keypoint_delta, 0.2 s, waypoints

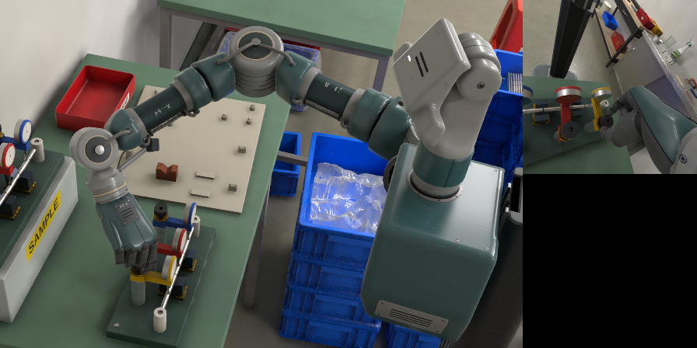R -114 1055 923, 0 100 0, 65 0 -76, 11, tips 15 29 124, 15 64 125, 7 44 63, -10 43 56, -22 42 51. Base. Camera 1183, 6 67 74, 100 -10 0

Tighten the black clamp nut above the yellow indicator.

R500500501521501494475500501t502513497i502487496m500500500r500500500l501499501 B500500500
